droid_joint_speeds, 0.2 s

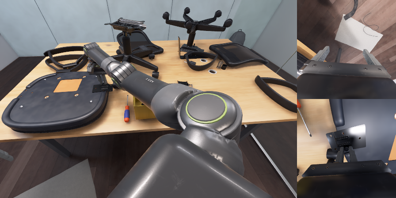R joints 70 22 24 17 -95 41, 724 -341 98, 0 0 -100, 74 67 0, 16. L joints 49 11 69 14 -116 8, 641 235 67, 0 0 -100, 0 100 0, 110. Torso joints 625. Camera 110 -61 587, 44 -53 -73, -76 -65 0

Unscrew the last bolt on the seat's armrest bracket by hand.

[0.03, -0.01, -0.06, -0.02, 0.02, 2.25, 0.86, 0.00, 0.00, 0.00, 0.00, 0.00, 0.00, 0.00, 0.000]
